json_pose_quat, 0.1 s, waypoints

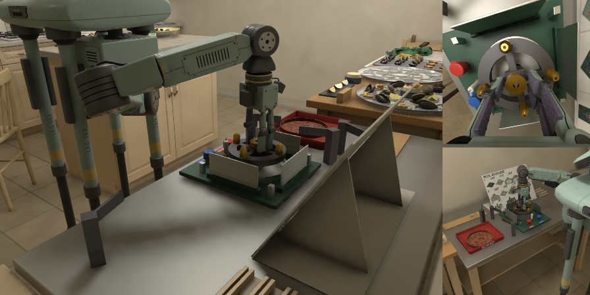R 645 45 101, 0 0 -100, 98 -20 0, 43. Base. Camera 1114 -643 445, -60 70 -40, 76 64 -2
{"arm": {"position": [0.645, 0.045, 0.101], "rotation": [0.001, -0.773, -0.634, -0.001], "gripper": 0.043}, "base": [0.000, 0.000, 0.000]}

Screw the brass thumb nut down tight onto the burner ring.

{"arm": {"position": [0.644, 0.044, 0.101], "rotation": [0.001, -0.428, -0.904, 0.000], "gripper": 0.044}}
